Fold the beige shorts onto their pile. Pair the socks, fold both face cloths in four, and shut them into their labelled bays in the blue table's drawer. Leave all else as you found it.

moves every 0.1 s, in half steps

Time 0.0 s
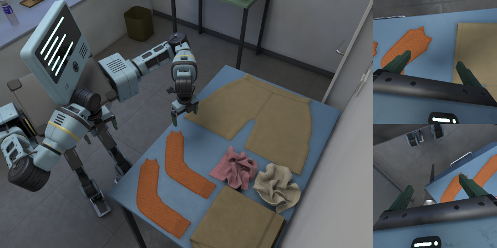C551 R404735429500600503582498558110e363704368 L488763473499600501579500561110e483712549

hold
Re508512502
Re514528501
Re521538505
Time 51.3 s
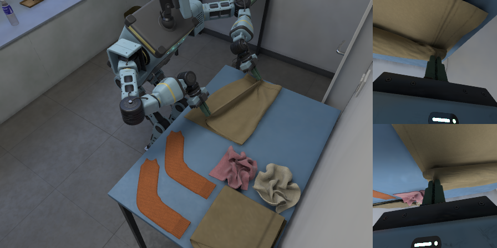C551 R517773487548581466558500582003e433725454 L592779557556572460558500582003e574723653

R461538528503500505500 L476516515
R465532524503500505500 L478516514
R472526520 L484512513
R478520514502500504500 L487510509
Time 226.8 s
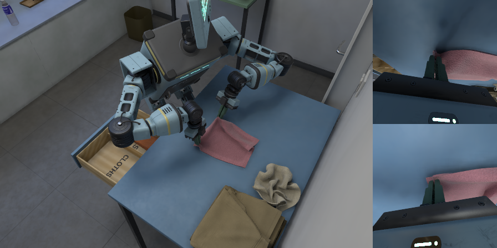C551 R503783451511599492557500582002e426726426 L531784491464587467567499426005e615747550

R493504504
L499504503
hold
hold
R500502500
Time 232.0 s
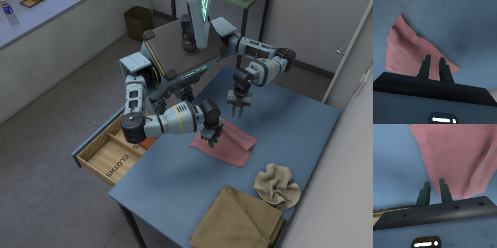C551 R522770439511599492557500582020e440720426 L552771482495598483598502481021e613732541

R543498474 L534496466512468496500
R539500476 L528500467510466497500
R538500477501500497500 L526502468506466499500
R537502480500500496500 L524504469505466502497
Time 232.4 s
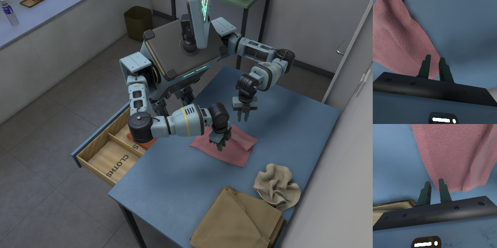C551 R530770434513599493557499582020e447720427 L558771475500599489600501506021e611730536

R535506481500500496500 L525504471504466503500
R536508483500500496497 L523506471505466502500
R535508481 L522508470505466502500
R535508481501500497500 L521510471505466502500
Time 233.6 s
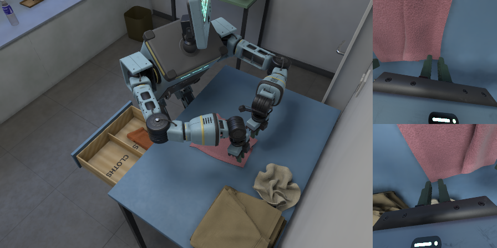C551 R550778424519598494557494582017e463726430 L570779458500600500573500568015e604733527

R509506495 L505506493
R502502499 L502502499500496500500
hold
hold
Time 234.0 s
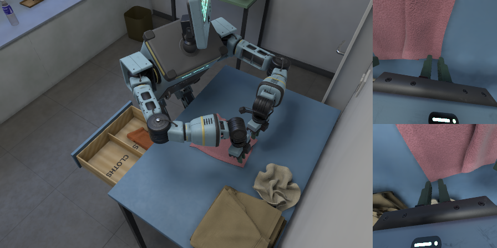C551 R551778423520598495557493582017e464727430 L571780457500600500570500571015e604733526

R500506500502500499496 L499504498496500502497
R503512501504498498493 L499510498494498506500
R503518501508498498500 L500518500492494507500
R504520503510500497500 L500522500489494508496
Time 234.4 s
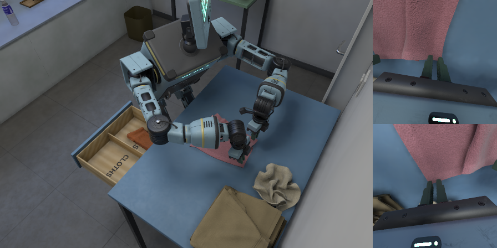C551 R552781424521598499556489582009e464729430 L570783457496600496568506573007e605735528

R502522504510500497500 L498522501487494509500
R502522504510498497500 L498520501489494508500
R504518503508498498500 L500516500489494506500
R503512501506498499503 L500514500491494505500
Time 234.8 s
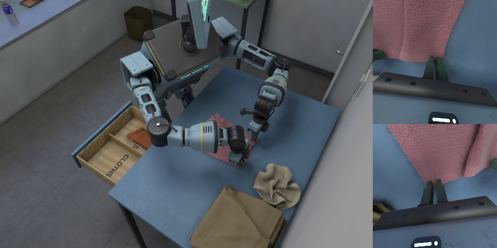C551 R553785424523597505555483582009e463733430 L570787457491599487564516575006e608740533

R501508502504500498503 L498508501
R500504500502500499495
R500500500500500500500
hold
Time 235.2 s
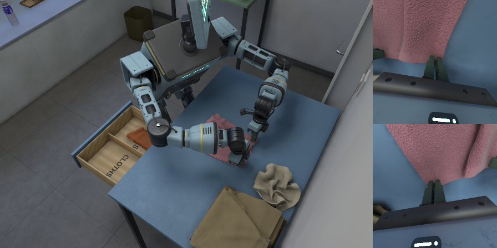C551 R553786424524597506555481582004e463733430 L570787457490598485564517575006e609741534

hold
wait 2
R500502500 L500502500
L500504500
hold
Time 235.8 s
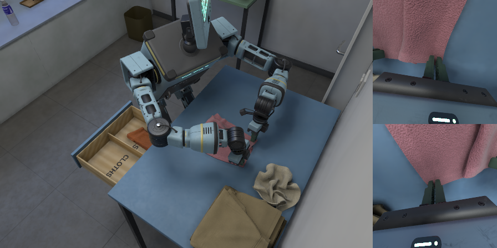C551 R553786424524597506555481582004e463733430 L570788457490598486564517575006e609741534

R500502500 L500504500
R500504500
L500504500
L500504500500500500497
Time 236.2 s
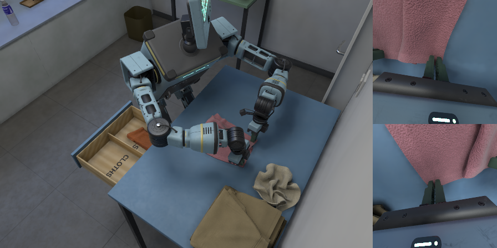C551 R553786424524597506555481582004e463734430 L570788457490598485564517575006e609741534

hold
L500502500501500502507
hold
hold
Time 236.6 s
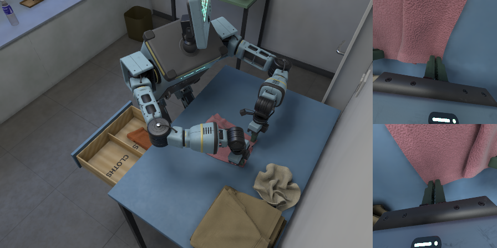C551 R553786424524597506555481582004e463734430 L570788457490598486563517575004e609741534

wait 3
L503504501
R499504498 L504502503
R497504495 L507502505
R496502493 L508504507
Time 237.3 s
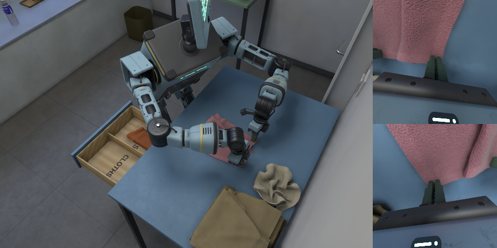C551 R552786424524597506555481582004e463734430 L571788458490598486563518575004e609741535

R495504491 L509504509
R494504489 L512502509
R494502489 L512502509
R494504489 L512504509
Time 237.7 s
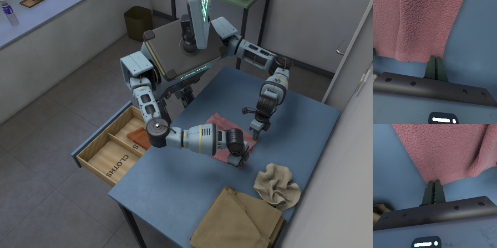C551 R551786422524597506555481582004e462734430 L573788460490598486563518575004e610741537

R494504489 L512502509
R493502488 L513502511
R493504488 L513504511
R493504488 L512502509
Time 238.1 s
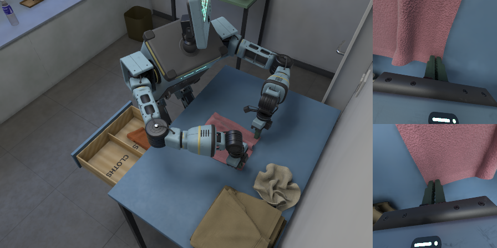C551 R550786420524597506555481582004e461734430 L575788462490598486564518575004e612742540

R494502489 L512502509
R493504488 L512502509
R493504488 L510502510
R494502489 L511504512
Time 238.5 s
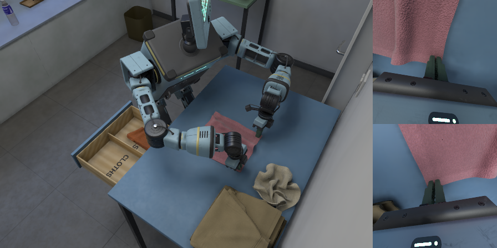C551 R549786418524597506555481582004e460734429 L577788464490598486563518575004e613742542

R494504489 L510504510
R495504491 L511502508
R495502491 L509502509
R496502493 L508504507
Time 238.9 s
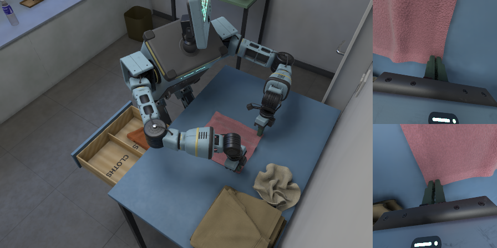C551 R548786417524597506555481582004e460734429 L579788466490598486563518575004e614742545

R497504495 L505504504
hold
hold
hold
R501494497500500500504 L500492500500500500505
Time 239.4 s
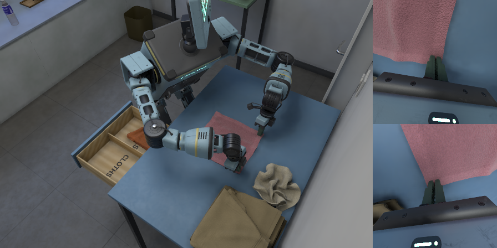C551 R548786416524597506555481582004e460734429 L579788466490598486563518575004e614742545

R501484497500500500505 L500482500
R500472500 L500470500
R499466503500502500504 L498464501500502500505
R499470503499506503500 L497466499501508497500
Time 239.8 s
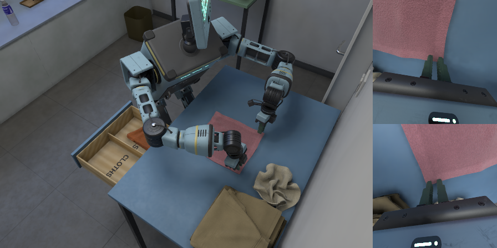C551 R548780416524597506556481581012e459731429 L579782467490598486564518575012e615739545

R498478501500514504504 L496476500503514496504
R495484503501522506500 L495484503503522496500
R492488507502528508504 L493486504502528495504
R490488510501532511500 L488490507503532494500
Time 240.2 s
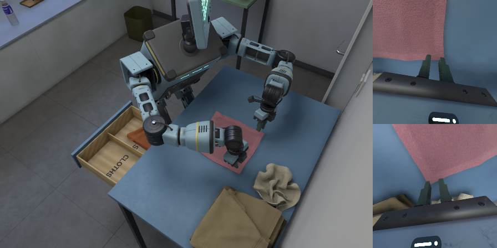C551 R546777417519598503570484570020e460729429 L578778467491599489577514562020e614737543

R486490512501534511505 L484492509503532494504
R483492511500532509500 L482492512503532494500e495488491
R482494512502532508504 L480492513503532494505e495486491
R481492515503532510500 L480492513503532494500e497486490
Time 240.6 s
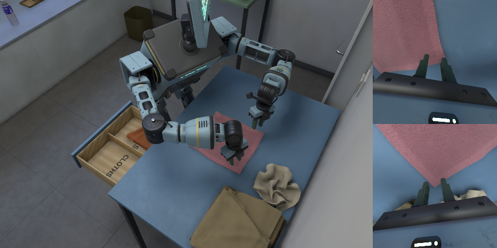C551 R543775420513599500586489550029e460725429 L574776470494600493590509542029e613735541

R479496516501532511504 L480496513504532495504
R477494517501532511500 L478496514504532495500
R476494515502532508504 L476494515503532494504
R476498515503532510500 L476498515503532494500
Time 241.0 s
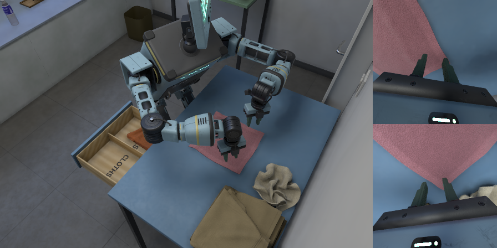C551 R538774423506600500596494528037e458724429 L569775473497600497598504519037e612733539

R479498516501532511504 L478498514503532494504
R482498517500532509500 L480500513503532494500
R483500514501532506503 L482500512504530495500
R482502512502532504500e487492498 L481500510501530497500
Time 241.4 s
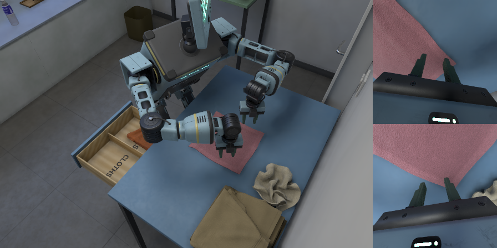C551 R534774427500600500600500504044e458723428 L565775476500600500600500496041e611733537

R483504514501534502500 L482502510500530500505
R483504514500534500500 L483504511500528500500
R481508515500534500505 L482508512500528500503
R483506514500534500500 L481508510500530500500
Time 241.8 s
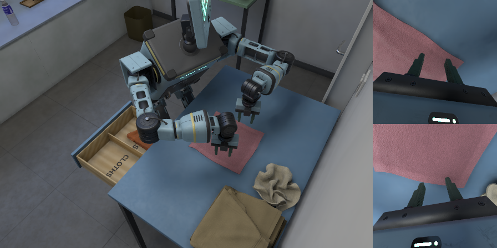C551 R530775430500600500598500479049e454723428 L561776478500600499597500474049e611733536

R483508514500532500503 L482508510500530500500
R483510514500532500500 L483510511500530500500
R481512515500532500500 L483512511500528500505
R483510514500532500500 L482512510502526499500
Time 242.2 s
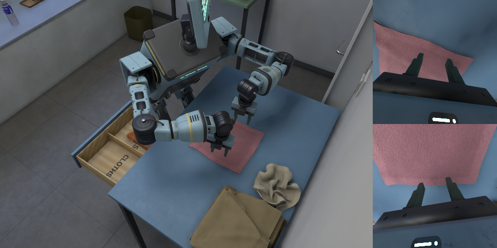C551 R526777433500600500590500456052e450724427 L557778480500600499589500454054e610735536

R486510512500528500503 L484510509502524499500
R490508510502522499500 L488508507500520500500
R492506507502516499500 L491506505500514500500
R495504503500508500500 L495504503
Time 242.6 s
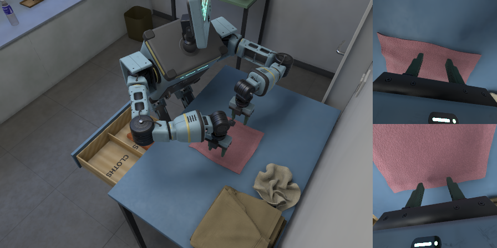C551 R524779435500600500582500443055e448725426 L555780482500600500582500443054e610736535

R498502501 L498502501500502500500
hold
hold
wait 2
R500506500 L500504500
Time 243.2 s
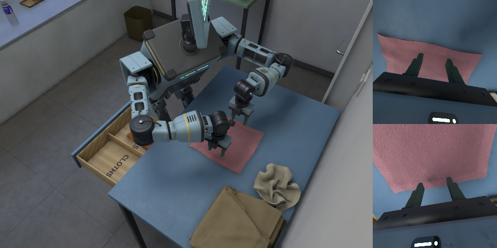C551 R524779435500600500582500443055e448725426 L555780482500600500582500442054e610736535

R500512500 L499510498
R501518502 L496518497e499502498
R503520501 L496522497
R503522501 L496522497
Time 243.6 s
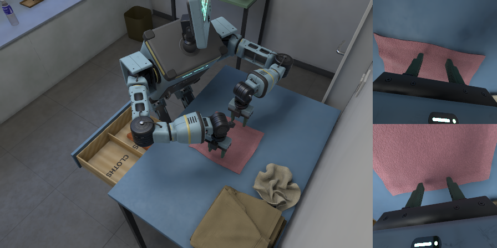C551 R524782435500600500582500443055e448726426 L554783481500600500582500443054e609737535

R502520499 L496522497
R500518500 L496518497
R500514500 L497514499
hold
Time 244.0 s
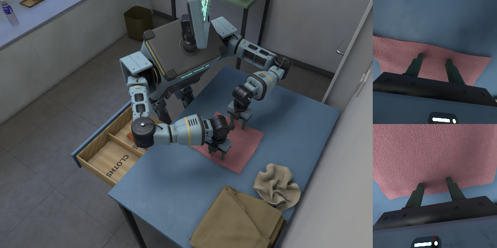C551 R525786435500600500582500443055e448728426 L554787481500600500582500443054e609739534

hold
L500500500
hold
R500500500
R500502500 L500502500
R500506500 L500506500
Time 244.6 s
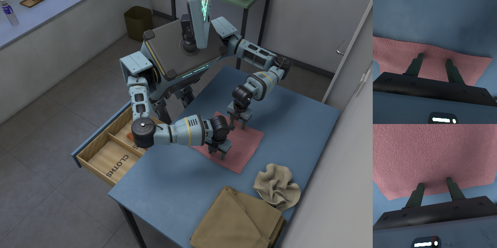C551 R525786435500600500582500443055e448729426 L554788481500600500582500443054e609739534

R500508500 L500508500
R500506500 L500506500
R500506500 L500506500
hold
R500506500 L500506500
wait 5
R500508500
R500506500501500502493 L500506500500500500494
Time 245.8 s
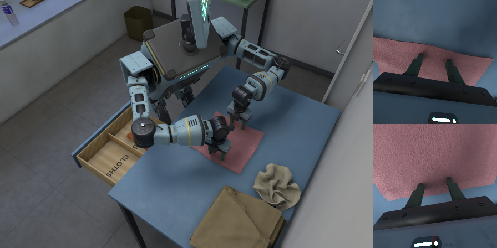C551 R525787435500600500582500443055e448729426 L554788481500600500582500443054e609740535

hold
hold
hold
R500506500500500500493 L500508500500500500492
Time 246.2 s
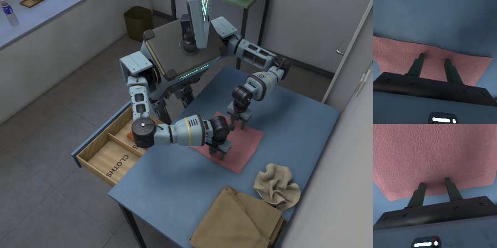C551 R525787435500600500582500443048e449729426 L553788481500600500582500442049e609740535

L500506500
hold
hold
R500508500501500502492 L500506500500500500493
